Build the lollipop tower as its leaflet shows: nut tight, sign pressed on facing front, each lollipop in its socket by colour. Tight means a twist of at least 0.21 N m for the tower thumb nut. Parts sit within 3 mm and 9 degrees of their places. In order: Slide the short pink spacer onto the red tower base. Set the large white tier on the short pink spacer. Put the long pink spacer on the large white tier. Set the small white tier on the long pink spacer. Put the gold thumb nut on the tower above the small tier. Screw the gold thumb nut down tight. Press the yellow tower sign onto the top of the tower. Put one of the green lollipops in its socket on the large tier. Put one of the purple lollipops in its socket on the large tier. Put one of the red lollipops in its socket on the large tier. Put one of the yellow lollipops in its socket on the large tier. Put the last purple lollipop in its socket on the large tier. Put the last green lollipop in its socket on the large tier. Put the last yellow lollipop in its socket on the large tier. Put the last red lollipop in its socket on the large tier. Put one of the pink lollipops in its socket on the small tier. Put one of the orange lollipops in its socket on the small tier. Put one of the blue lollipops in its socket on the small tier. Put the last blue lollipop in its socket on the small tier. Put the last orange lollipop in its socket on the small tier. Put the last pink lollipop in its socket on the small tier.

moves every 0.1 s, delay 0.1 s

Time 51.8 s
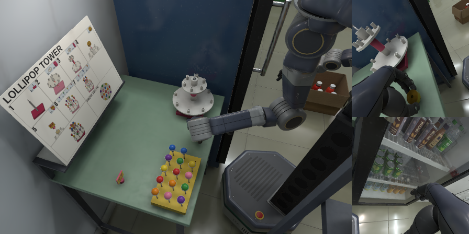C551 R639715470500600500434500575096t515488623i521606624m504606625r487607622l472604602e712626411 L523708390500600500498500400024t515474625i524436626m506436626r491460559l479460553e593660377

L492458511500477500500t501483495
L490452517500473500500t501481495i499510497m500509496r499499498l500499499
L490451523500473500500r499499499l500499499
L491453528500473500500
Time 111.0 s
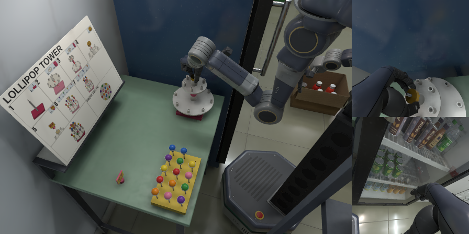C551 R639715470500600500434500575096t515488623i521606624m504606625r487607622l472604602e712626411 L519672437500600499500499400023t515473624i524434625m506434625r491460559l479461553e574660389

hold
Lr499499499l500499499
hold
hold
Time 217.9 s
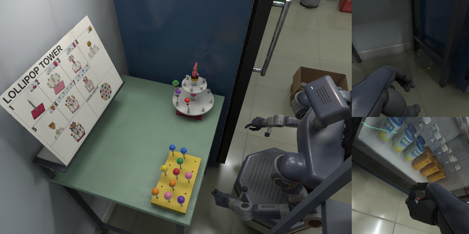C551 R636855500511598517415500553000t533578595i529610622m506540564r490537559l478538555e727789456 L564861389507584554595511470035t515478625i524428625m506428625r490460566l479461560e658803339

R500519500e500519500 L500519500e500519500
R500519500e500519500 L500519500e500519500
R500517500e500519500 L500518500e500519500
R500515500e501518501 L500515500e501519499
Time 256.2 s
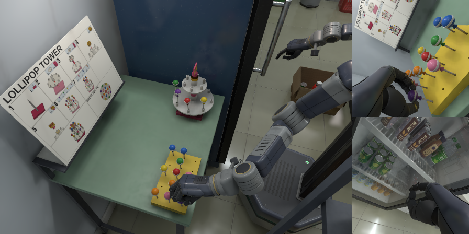C551 R646704504511598517415500553000t533578595i529610622m506540564r490537559l478538555e738639461 L504697320460587472587526458018t515469624i523436626m507436625r490460565l479461558e596666376

L501496500t501490497i500504498m500505498r500500497
L501491500r500500497l501499498
L500483500r500500497l500500498
L502478501500501500500t500491498r500500497l500500498
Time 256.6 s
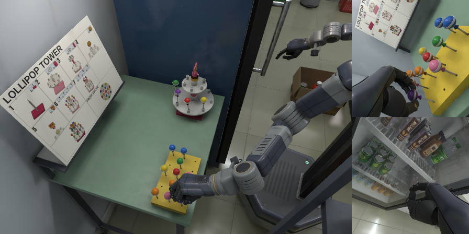C551 R646704504511598517415500553000t533578595i529610622m506540564r490537559l478538555e738639461 L503694320460587472587526458018t516469624i524436625m507437625r490460562l479460556e595666376

L508480507500503500500m499505498r500500497l500500498
L515484515500505500500
L523487527500507500500r500499497l500499498e525510506
L529488538500509501500t501489497i499505499m500505498e539513505
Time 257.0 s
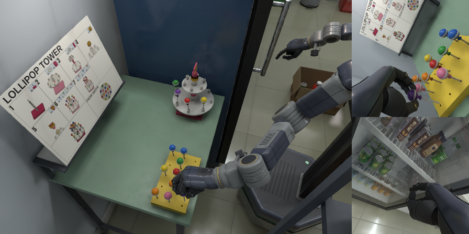C551 R646704504511598517415500553000t533578595i529610622m506540564r490537559l478538555e738639461 L508686325459587474585526454017t515469624i524436625m506437625r490460559l479460553e601668378

L531490545500510501500t501488496i499506499m500506498e550514499
L530491547500509500500t501487496i498507499m500507498r500499499l500499499
L527492549500509500500
L525493550501509501500t501487496i499508498m500508497r499499499l500499499
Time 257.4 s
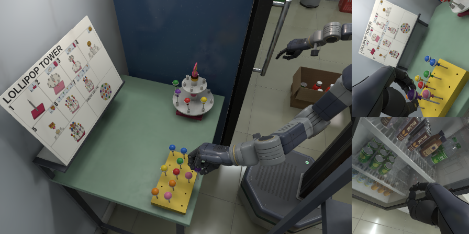C551 R647704504511598517415500553000t533578595i529610622m506540564r490537559l478538555e738639461 L520682345455587479577526442017t515468624i524436625m506437625r490459557l478459551e625673373

L523494551501508501500r499498499
L521494552500508501500
L519495553500508501500
L517495553501507500500t501489497i498506498m500506498
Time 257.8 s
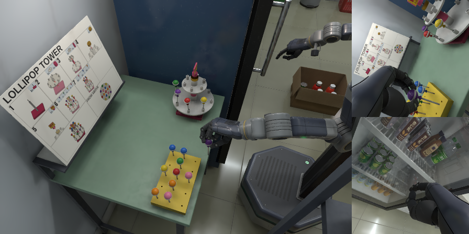C551 R647704504511598517415500553000t533578595i529610622m506540564r490537559l478538555e738639461 L530679368451586485569527433016t515468624i524436625m506437625r490457556l478458551e642671359

L515495553501507500500t501491498i499505498m500505498
L513496554500508501500
L511497555500507501500
L509496555501507501500
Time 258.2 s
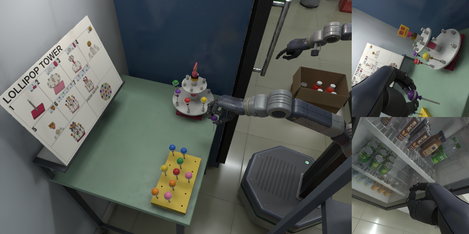C551 R647704504511598517415500553000t533578595i529610622m506540564r490537559l478538555e738639461 L536677393449586490561527426017t515469624i524436625m506437625r490457556l478458551e643670355

L507496555501507501500
L506497555500507500500
L504498555500507500500
L502499555500507501500
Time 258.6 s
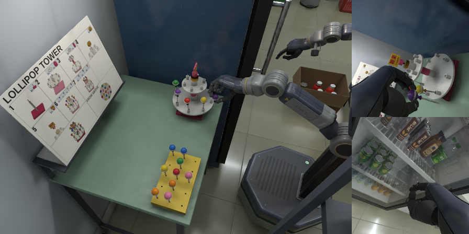C551 R647704504511598517415500553000t533578595i529610622m506540564r490537559l478538555e738639461 L539676418448585496553528420017t515469624i524436625m506437625r490457556l478458551e634672361

L500499554501506501500
L499500551501506501500t501489497
L498502539500506501500t501488496i498506498m500506497
L498503526500505500500t501486495i498507498m500507497
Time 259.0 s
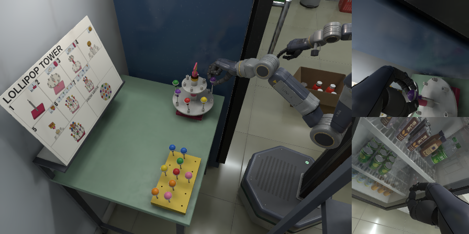C551 R647704504511598517415500553000t533578595i529610622m506540564r490537559l478538555e738639461 L538676442447585501545529415017t515469624i524436625m506437625r490457556l478458551e625673371

L499501512t501485495
Lt501490497i499505499m500505498
L501500498501500501500
hold
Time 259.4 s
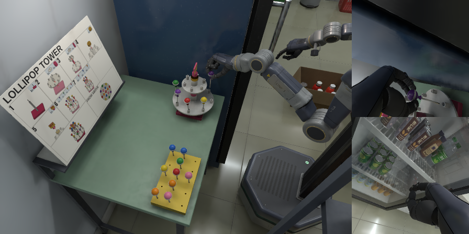C551 R647704504511598517415500553000t533578595i529610622m506540564r490537559l478538555e738639461 L538677447447585503542529414017t515469624i524436625m507437625r490457556l478458551e624673373

hold
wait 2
L500499498
hold
hold
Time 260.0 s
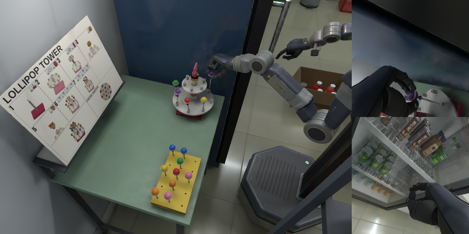C551 R647704504511598517415500553000t533578595i529610622m506540564r490537559l478538555e738639461 L538677446447584503542529414017t515469624i524436625m507437625r490457556l478458551e624673373

L500499499
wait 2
L501501499501500500500
L501503498503500500500
L501505497505500500500
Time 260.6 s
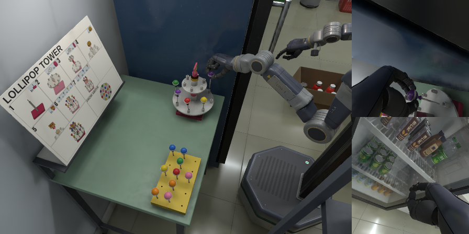C551 R647704504511598517415500553000t533578595i529610622m506540564r490537559l478538555e738639461 L538677446447584504542530414017t515469624i524436625m507437625r490457556l478458551e625673372

L501506497
L501505498
L500505499
L499504500
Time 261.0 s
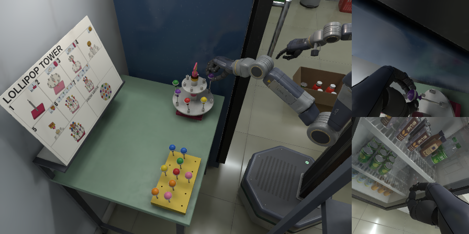C551 R647704504511598517415500553000t533578595i529610622m506540564r490537559l478538555e738639461 L538680446447584507542534416017t515469624i524436625m507437625r490457556l478458551e626673370

L497503500
L498504500
L501505499
L502505499
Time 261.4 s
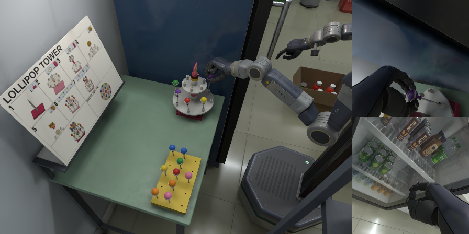C551 R647704504511598517415500553000t533578595i529610622m506540564r490537559l478538555e738639461 L537682446447584507542533416017t515469624i524436625m507437625r490457556l478458551e626673370

L502504499
L501505499t500491498m500505499
L501505499
L501504499501500500500
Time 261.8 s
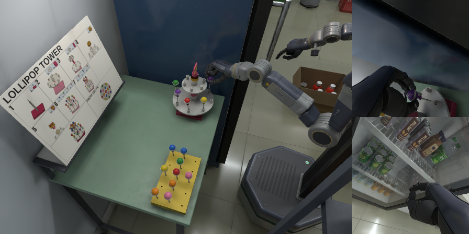C551 R647704504511598517415500553000t533578595i529610622m506540564r490537559l478538555e738639461 L537684446447584507542533416017t515469624i524436625m507437625r490457556l478458551e627673369

L501503499
hold
hold
hold
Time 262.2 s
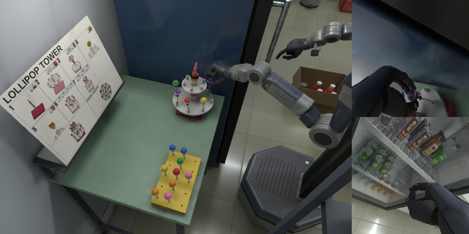C551 R647704504511598517415500553000t533578595i529610622m506540564r490537559l478538555e738639461 L537685446447584508542534416017t515469624i524436625m507437625r490457556l478458551e627673368

Lt501492498i499504499m500504498
L500500499t500497499i500502499m500501499
Lt500501500i500499500m500499500
Lt500502500i500498500m500498500
Lt500503500i500497500m500497500
Lt500504500i500496500m500496500
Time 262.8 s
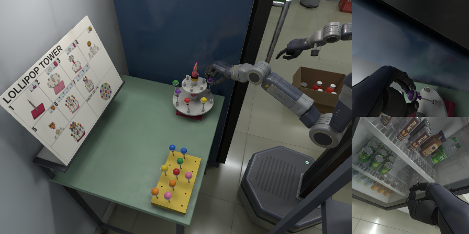C551 R647704504511598517415500553000t533578595i529610622m506540564r490537559l478538555e738639461 L537685446447584508542534416021t515471624i524434625m507435625r490457556l478458551e627673368

Lt500506500i500495500m500493500r500501502l500501501
Lm500495500r500502506l501502505
Lr500501504l500502504
Lr500501503l501502504
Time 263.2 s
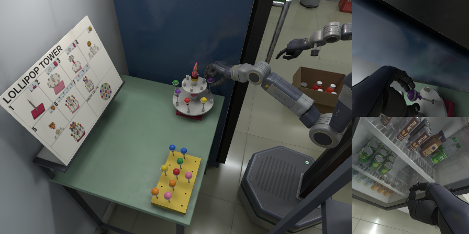C551 R647704504511598517415500553000t533578595i529610622m506540564r490537559l478538555e738639461 L537685446447584508542534416033t515477624i524429625m507429625r490459560l478460554e627673368

Lr500502504l501501504
L501499499l501500504
L501498499
L501495498r500500502
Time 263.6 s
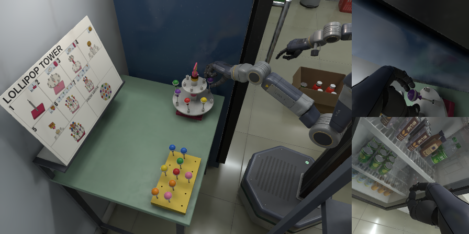C551 R647704504511598517415500553000t533578595i529610622m506540564r490537559l478538555e738639461 L537685446447584508542534416034t515477624i524429625m507428625r490461564l479461559e627673368

L501492497r500499501
L502488495r500499501
L502483493
L499482485499498500500
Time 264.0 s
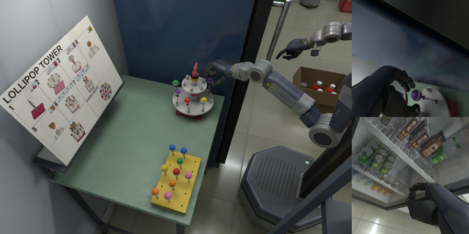C551 R647704504511598517415500553000t533578595i529610622m506540564r490537559l478538555e738639461 L538681445447584508542534416034t515477624i524429625m507428625r490460565l479461559e627673368

L494482477499497500500
L488485464500495500500
L484487453500494499500
L482491447499493499500
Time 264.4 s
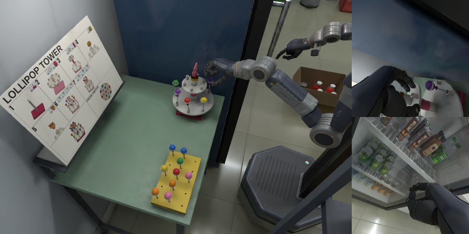C551 R647704504511598517415500553000t533578595i529610622m506540564r490537559l478538555e738639461 L534674432446584504547534418034t515477624i524429625m507428625r490460566l479461559e628673368

L481495447499493499500
L481499447499492499500
L481501447499491500500
L480504447499490500500
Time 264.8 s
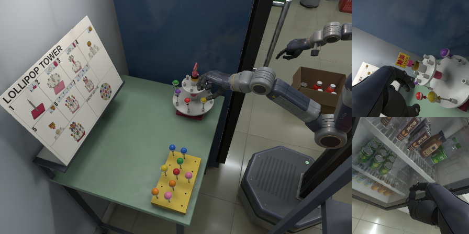C551 R647704504511598517415500553000t533578595i529610622m506540564r490537559l478538555e738639461 L526672408448585497556532424034t515477624i524429625m507428625r490460566l479461559e629673368

L480507448499490499500
L480510448500489499500
L480512449500487499500
L480514450499486498500
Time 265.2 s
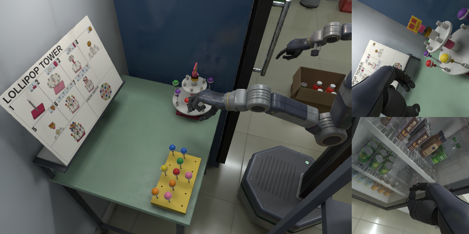C551 R647704504511598517415500553000t533578595i529610622m506540564r490537559l478538555e738639461 L517676385450586488569531434034t515477624i524429625m507428625r490460566l479461559e627673370

L480517451499485498500
L480520453499482499500
L481521456499480499500e486498511
L485519466499481498500e488498511
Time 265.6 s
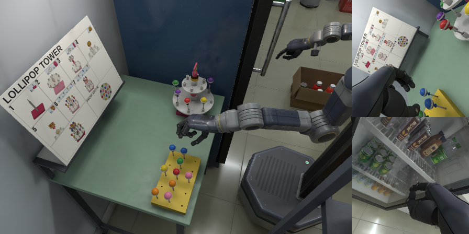C551 R646704504511598517415500553000t533578595i529610622m506540564r490537559l478538555e738639461 L507686360459587474586528456034t515477624i524429625m507428625r490460566l479461559e620672374

L490516480499484498500
L496509490499491499500
L499502498
L501499499500499501500
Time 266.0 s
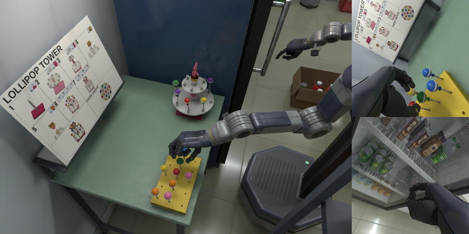C551 R646704504511598517415500553000t533578595i529610622m506540564r490537559l478538555e738639461 L504690354465588468592525469034t515477624i524429625m507428625r490460566l479461559e618672376

L501499500
L501499500
hold
hold
hold
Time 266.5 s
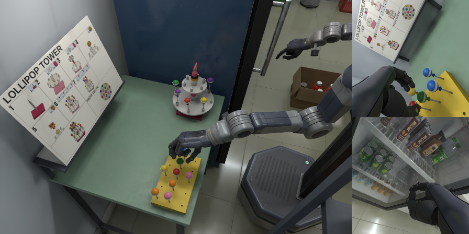C551 R646704504511598517415500553000t533578595i529610622m506540564r490537559l478538555e738639461 L504690354465588467592526470034t515477624i524429625m507428625r490460566l479461559e618672376

L501499500
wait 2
L500510500t500497500i500502500m500503500
L499520500499500500500t500490500i500510500m500511500
L499517500t501496500i500501500m500502500
L499508500t500499500i500501500m500502500
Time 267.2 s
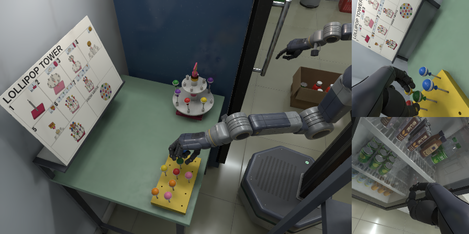C551 R646704504511598517415500553000t533578595i529610622m506540564r490537559l478538555e738639461 L504695355465587467592525470022t515472624i524434625m507435626r490460566l479461559e619672375

L500503500t500497500i500505500m500504500
Li500504500
Lt500496500i500505500
Lt501495498i499501499m500502498
